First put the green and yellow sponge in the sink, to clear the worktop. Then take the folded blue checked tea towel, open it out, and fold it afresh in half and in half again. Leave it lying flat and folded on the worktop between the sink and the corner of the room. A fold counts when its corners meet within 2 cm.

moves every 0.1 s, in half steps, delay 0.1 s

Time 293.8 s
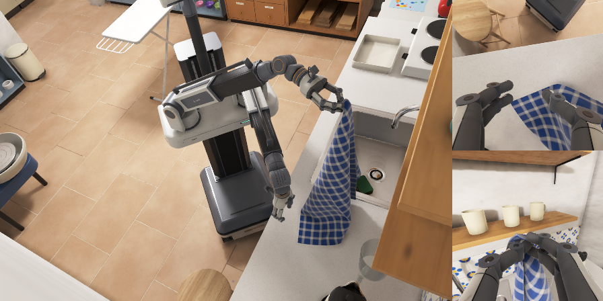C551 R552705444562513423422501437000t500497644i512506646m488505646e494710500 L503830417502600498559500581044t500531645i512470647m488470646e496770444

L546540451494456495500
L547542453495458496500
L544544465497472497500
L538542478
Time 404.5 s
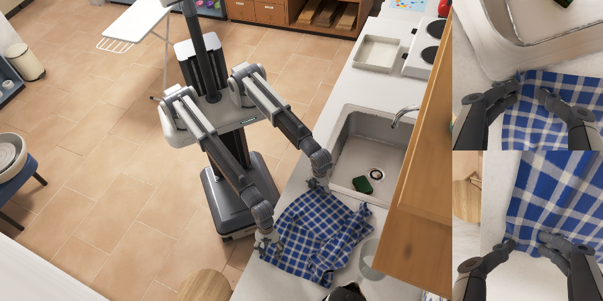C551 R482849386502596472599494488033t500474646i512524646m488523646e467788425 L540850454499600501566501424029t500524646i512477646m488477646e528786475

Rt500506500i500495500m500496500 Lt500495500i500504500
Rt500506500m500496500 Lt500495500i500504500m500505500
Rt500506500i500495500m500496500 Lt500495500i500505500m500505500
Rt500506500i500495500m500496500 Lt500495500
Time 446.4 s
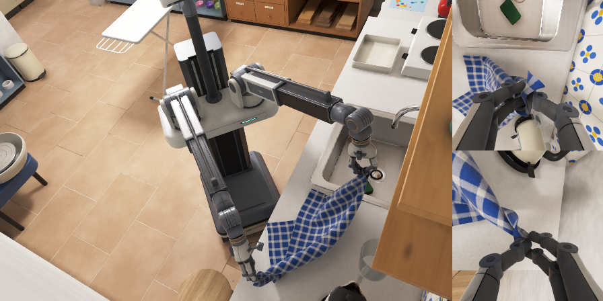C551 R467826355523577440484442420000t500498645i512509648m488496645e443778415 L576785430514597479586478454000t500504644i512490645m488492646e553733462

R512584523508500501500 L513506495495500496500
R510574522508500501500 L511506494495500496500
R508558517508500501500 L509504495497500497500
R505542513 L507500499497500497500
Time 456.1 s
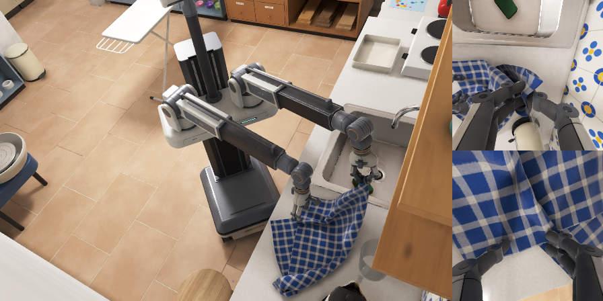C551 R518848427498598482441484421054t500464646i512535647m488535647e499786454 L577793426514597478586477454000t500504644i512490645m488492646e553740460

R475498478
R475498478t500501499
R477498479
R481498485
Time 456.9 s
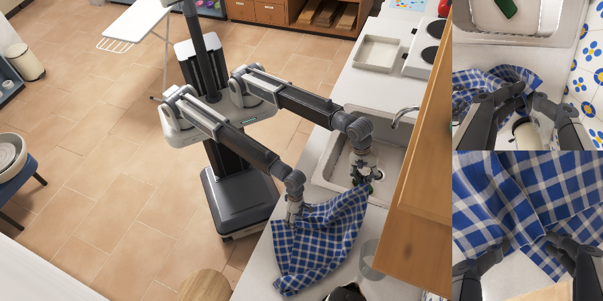C551 R512848421498598482441484421053t500465645i512535647m488535647e494786449 L577793426514597478586477454000t500504644i512490645m488492646e553740460

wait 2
R499496502t500501500i500499500m500499500
R499486502t500505499i500496499m500496499
R498476504500498500500t500517496i500487497m500486497
R505472513504490500500t500528491i500478495m500478495
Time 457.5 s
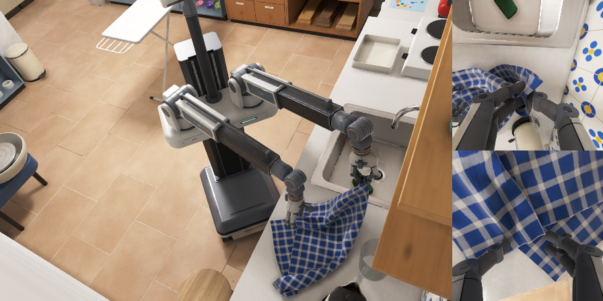C551 R512847421498598482441484421050t500467645i512533646m488533646e495786449 L577793426514597478586477454000t500504644i512490645m488492646e553740460

R512478523507480499500t500530489i500476493m500476493
R514486524507478499500t500492503i500504502m500504502
R505494513504488500500t500480507i500513504m500514504
R500498504
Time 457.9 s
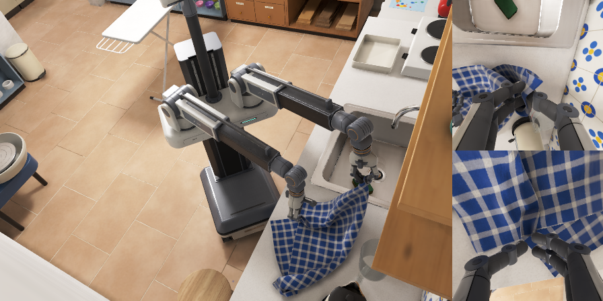C551 R514844425500599486451488414014t500486641i512518643m488517643e495782450 L577793426514597478586477454000t500504644i512490645m488492646e553740460

R497498501
hold
Rm500501500
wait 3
R507498510503494499500
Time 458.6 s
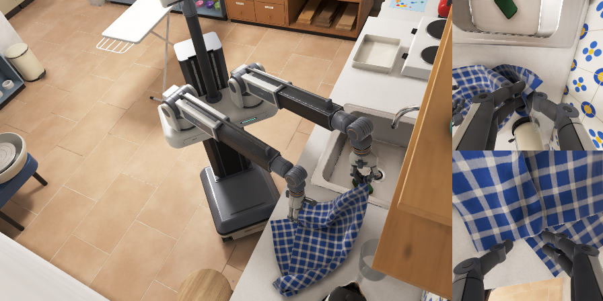C551 R514844425500599486451488414044t500469645i512529646m488530646e496782450 L577793426514597478586477454000t500504644i512490645m488492646e553740460

R514498517505488498500
R525496528508482497500
R529496533509478495500
R529502533509478495500
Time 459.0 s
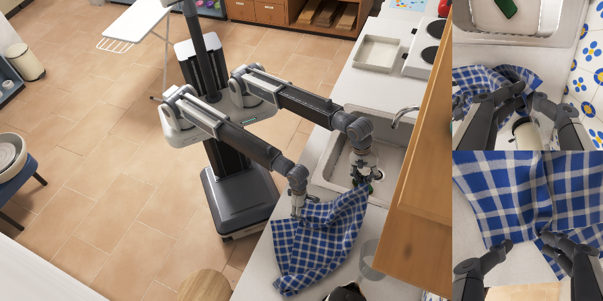C551 R518844429502600491459492409044t500469645i512529646m488530646e497782451 L577793426514597478586477454000t500504644i512490645m488492646e553740460

R524508526508482497500
R512514516505490498500
R504514506
R498508504
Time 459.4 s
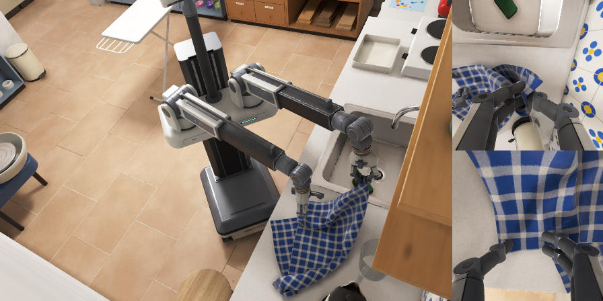C551 R522847433505600496469497405044t500469645i512529646m488530646e500784452 L577793426514597478586477454000t500504644i512490645m488492646e553740460

hold
R497498501
hold
hold
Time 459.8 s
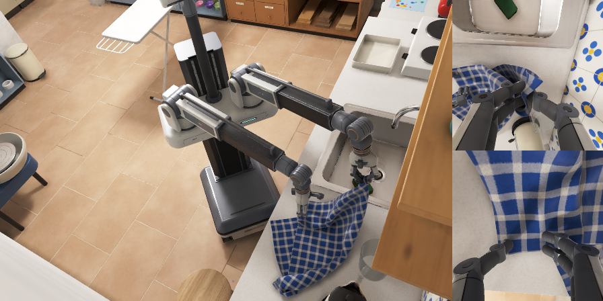C551 R522847433505600496469497405044t500469645i512529646m488530646e500785452 L577793426514597478586477454000t500504644i512490645m488492646e553740460

hold
R499498502
R499504502
R499508502
R497508501
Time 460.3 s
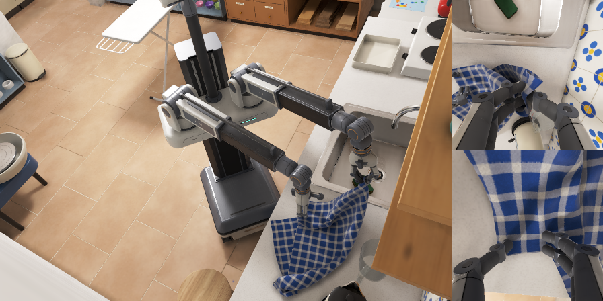C551 R523848433505600496469497405044t500469645i512529646m488530646e500785452 L577793426514597478586477454000t500504644i512490645m488492646e553740460

R497508501
R497508503
R497496501
R497496501
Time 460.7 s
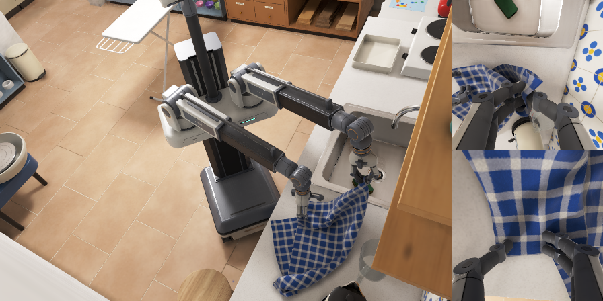C551 R522849433505600496469497405043t500469645i512529646m488530646e500786452 L577793426514597478586477454000t500504644i512490645m488492646e553740460

hold
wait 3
Rt500501500i500499500m500499500
Rt500505500i500495500m500495500
hold
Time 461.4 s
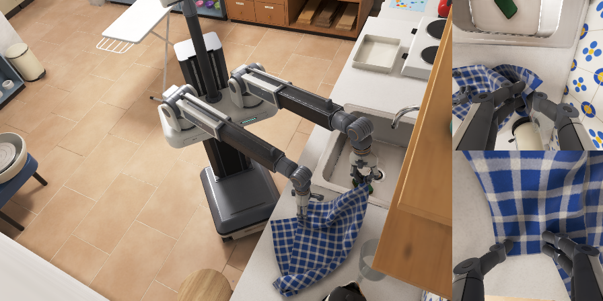C551 R522849433505600496469497405042t500470645i512529646m488529646e500786452 L577793426514597478586477454000t500504644i512490645m488492646e553740460

Rt500505500i500495500
Rt500505500i500495500m500496500
Rt500505500i500495500m500496500
Rt500505500i500495500m500496500
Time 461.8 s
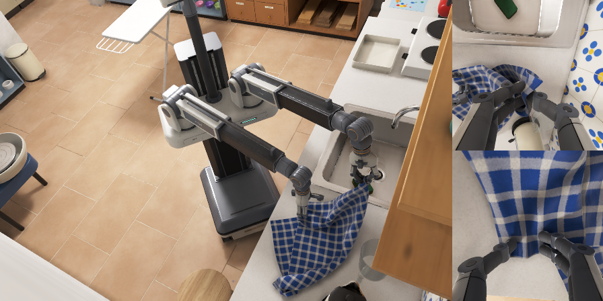C551 R522849433505600496469497405032t500475645i512523646m488525646e500786452 L577793426514597478586477454000t500504644i512490645m488492646e553740460

Rt500505500i500495500m500496500
Rt500505500i500495500m500496500
Rt500505500i500495500m500496500
Rt500505500i500495500m500496500
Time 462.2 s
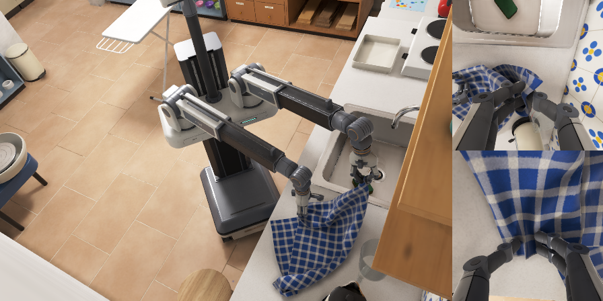C551 R522849433505600496469497405020t500482645i512517647m488519646e500786452 L577793426514597478586477454000t500504644i512490645m488492646e553740460

Rt500505500i500495500m500496500
Rt500505500i500495500m500496500
Rt500505500i500495500m500496500
Rt500505500i500495500m500496500
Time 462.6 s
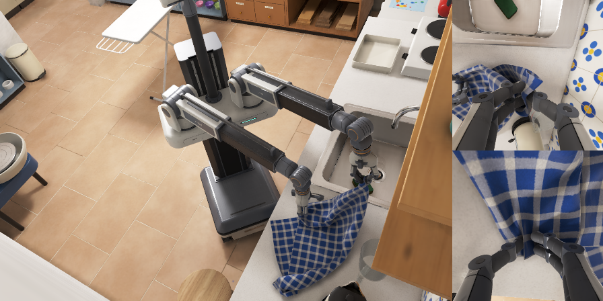C551 R522849433505600496469497405009t500487645i512512647m488515646e500786452 L577793426514597478586477454000t500504644i512490645m488492646e554740460

Rt500505500i500495500m500496500
Rt500505500i500495500m500496500
Rt500505500i500495500m500495500
Rt500505500i500494500m500495500
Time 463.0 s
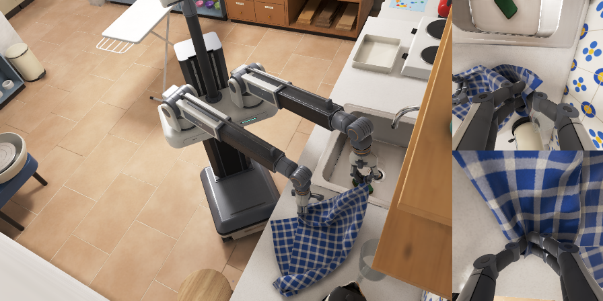C551 R522849433505600496469497405002t500491646i512508647m488512647e500786452 L577793426514597478586477454000t500504644i512490645m488492646e553740460

Rt500506500i500494500m500494500
Rt500501499i500493499m500494499
Ri500496498m500493499
Rm500492499
R498500504m500492499
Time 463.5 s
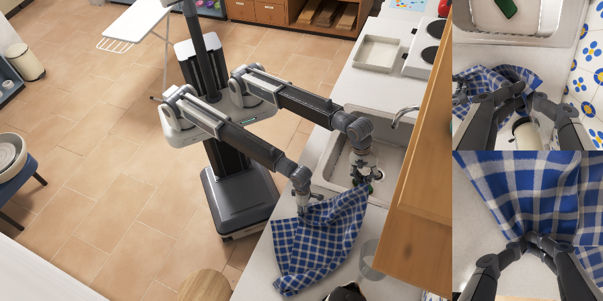C551 R522849433505600495469497405000t500490647i512505648m488509648e500786452 L577793426514597478586477454000t500504644i512490645m488492646e553740460

Rt500505498i500496498m500496498
Rt500516492i500487494m500488494
Rt500527485i500479489m500480489
R499500502t500531480i500474485m500476486
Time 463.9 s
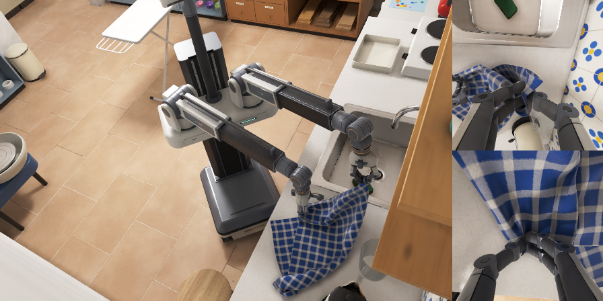C551 R522849433505600495469497405000t500491646i512505647m488507647e500786452 L577793426514597478586477454000t500504644i512490645m488492646e554740460

hold
Ri500475486
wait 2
R498488505503500497500
R496476509506498496500
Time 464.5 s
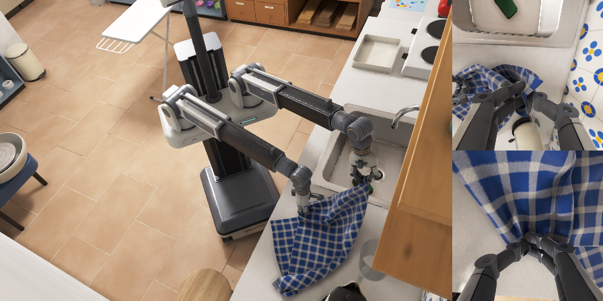C551 R522849433505600495469497405000t500493645i512504647m488505646e500786452 L577793426514597478586477454000t500504644i512490645m488492646e553740460

R492458514511498494500
R490446517514498493500
R490442522519498491500
R489444524521498492500
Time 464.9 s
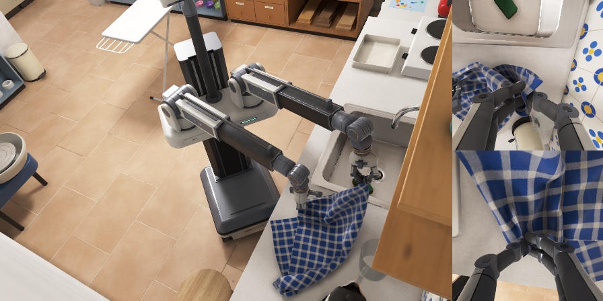C551 R522842436509600503470505405000t500493645i512504647m488505646e497780451 L577793426514597478586477454000t500504644i512490645m488492646e553740460

R489446526523498493500
R489448530525498494500
R489452530523498493500
R490458526520500494500
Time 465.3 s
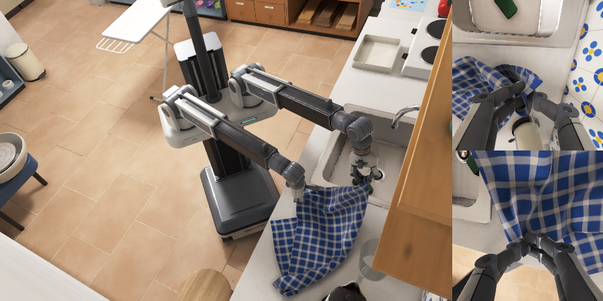C551 R520830442514597521472524407000t500493645i512504647m488505646e492771447 L577793426514597478586477454000t500504644i512490645m488492646e553740460

R491466520517500497500
R493474515514498498500t500528482
R496486509
hold
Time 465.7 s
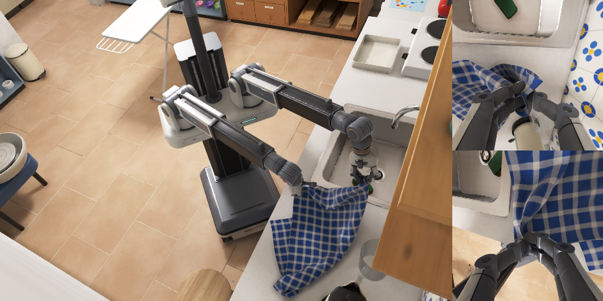C551 R518825446517594530474534410000t500493645i512504647m488505646e490768445 L577793426514597478586477454000t500504644i512490645m488492646e553740460

hold
hold
hold
hold
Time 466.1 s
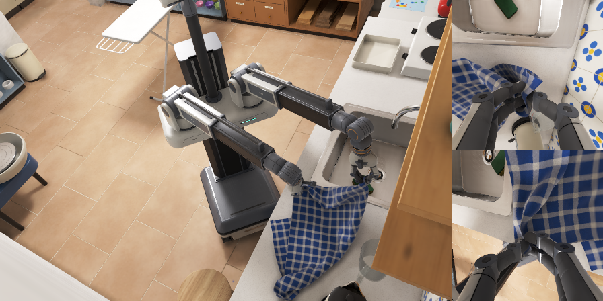C551 R518824446517593531474535410000t500493645i512504647m488505646e490768445 L577793426514597478586477454000t500504644i512490645m488492646e553740460

hold
R499498502
hold
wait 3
R494498508502502501500 L499486502498500499500
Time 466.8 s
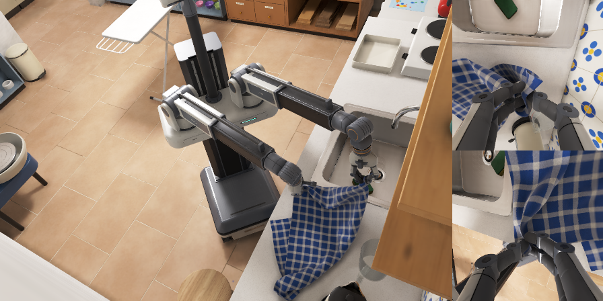C551 R518824446517593531474535410000t500493645i512504647m488505646e490768445 L577793426514597478586477454000t500504644i512490645m488492646e553740460

R490498517504502500500 L500472504497500497500
R482498529509504500500 L501456507495500496500
R477498536513504501500 L501448507494500495500
R476500540515504500500 L504442506492500494500
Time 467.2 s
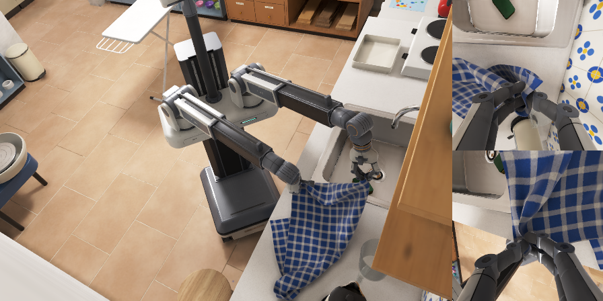C551 R516825451517592536472540413000t500493645i512504647m488505646e488769447 L577786427517595475585473455000t500504644i512490645m488492646e553734462

R478500539513504499500 L504442506492500494500
R479500537513502501500 L501444507494500495500
R481498533511502500500 L501452507494500495500
R484498526509502500500 L502462505495500496500
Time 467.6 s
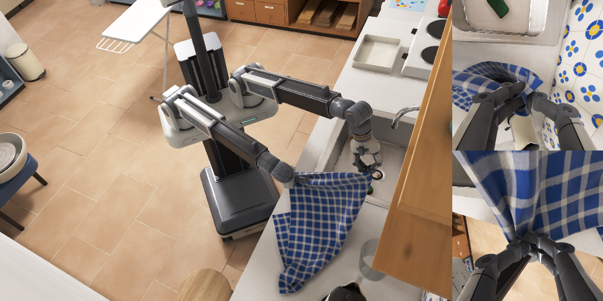C551 R512825458517589543470547417000t500493645i512504647m488505646e484771449 L578776427520594471584469456000t500504644i512490645m488492646e552728464

R487498518506502501500 L502472505497500497500
R492500512 L501480503
R495500506502500501500 L499488502498498499500
L499494502498498499500
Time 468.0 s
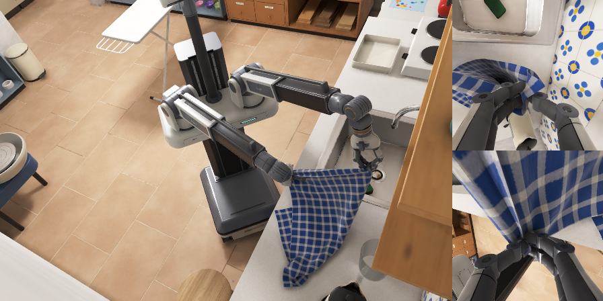C551 R511825461518587546469550419000t500493645i512504647m488505646e482772451 L579772428521593470584467456000t500504644i512490645m488490647e551724466

hold
hold
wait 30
R503508508500498500500 L502498501
R511516516503496499500 L502502501502500501500
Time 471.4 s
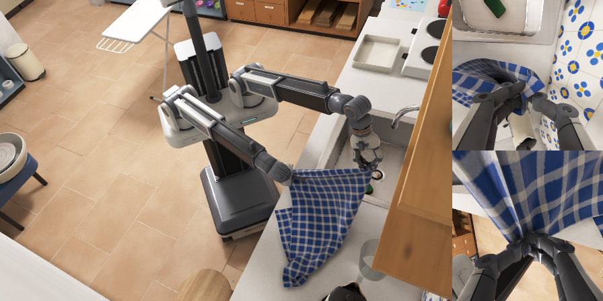C551 R511825461518587547469550419000t500493645i512504647m488505646e482773451 L579773428522593470584466457000t500504644i512490645m488490647e551724466

R518524523 L502508501
R521530522503494499500 L502512501503498503500
R514532504502494501500 L500512500
R502530481500494500500 L500508500
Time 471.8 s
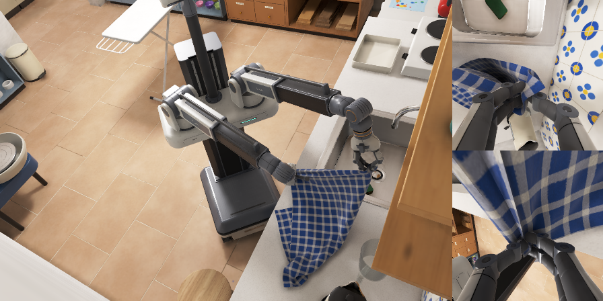C551 R515830464518585549472552419000t500493645i512504647m488505646e485776452 L579775428520594472584469456000t500504644i512490645m488489647e552726465

R492524464497494501500 L498506499
R488520458 L498502499
R486518457495496502500 L498502499500500500500
R485518456491494500500 L498506499
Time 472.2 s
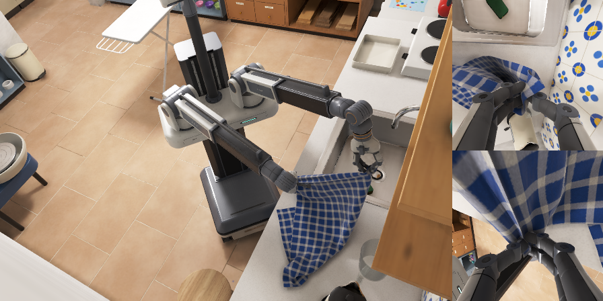C551 R513835455515586548474551418000t500493645i512504647m488505646e486781444 L579777427520594472584469456000t500504644i512490645m488490647e552728464

R485518456485494500500 L497510497
R487520455482494501500 L497512497502498501500
R487520455480494500500 L497514497
R489520456480492500500 L496516498501500503500
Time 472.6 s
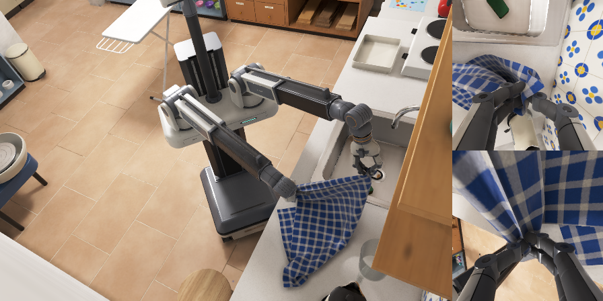C551 R512839447514590541478543413000t500493645i512504647m488505646e486782441 L578780427520594473584470456000t500504644i512490645m488490647e552729463

R488520458477492503500 L495520498
R489524460475492506500 L494526495501500503500
R491524465474492510500 L493530492503500503500
R494522469475492513500 L494530495
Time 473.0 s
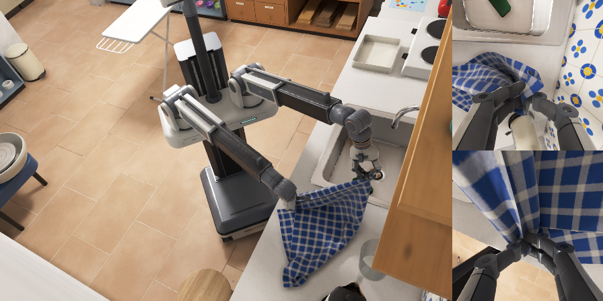C551 R509845437509596525482526405000t500493645i512504647m488505646e487784440 L577787425518595474585472455000t500504644i512490645m488491647e552735461

R495516476478492510500 L495524498502500501500
R498512486484494506500 L494518499502500501500
R496506494
R498502499497500503500 L497500501
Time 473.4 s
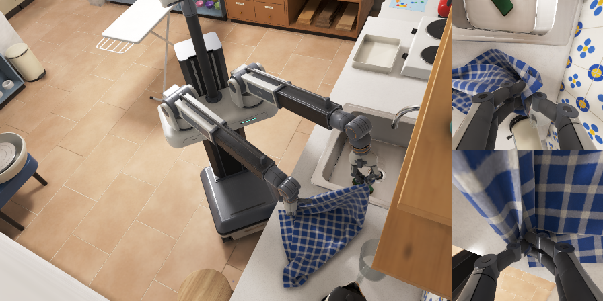C551 R509848433503599514485514402000t500493645i512503647m488505646e489785442 L577791425517595475585473455000t500504644i512490645m488491647e552738460

hold
hold
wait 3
R497500503496500500500t500524485i500481489m500483490 L497500503502498501500
R498502505491500500500t500504495i500500497m500501497 L497504503
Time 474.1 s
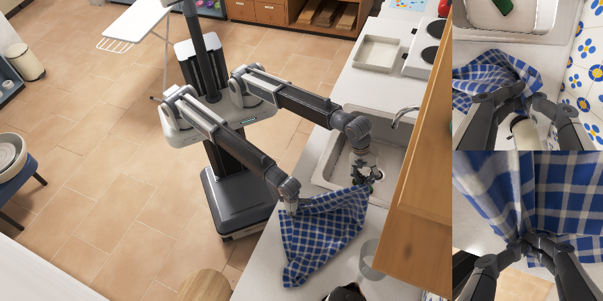C551 R509848433502599513485513402000t500493645i512503647m488505646e490785443 L577791425517596476585473455000t500504644i512490645m488491647e552739460

R497502507486500502500t500480500i500521500m500522500 L495510502503500503500
R496504509483500503500t500472501i500528501m500524501 L495514502503500503500
R498502510486500502500t500467502i500530501m500530501 L497512503
R499500508488500501500t500482500i500529499 L496506505502500501500
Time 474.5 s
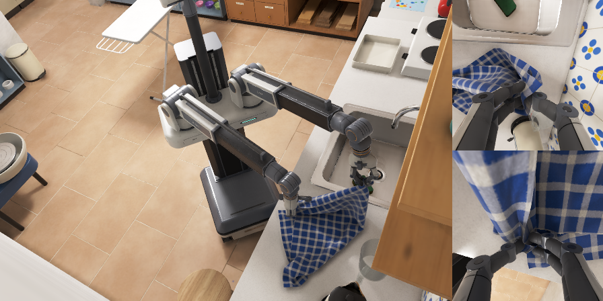C551 R508849434500600503485503401030t500475645i512521647m488523646e490786450 L576794425515596478586476455000t500504644i512490645m488491646e553741459

Rt500494500i500512499m500509500
Ri500503500
Rt500502500m500498500 L497496501
Rt500510499i500491500m500492499
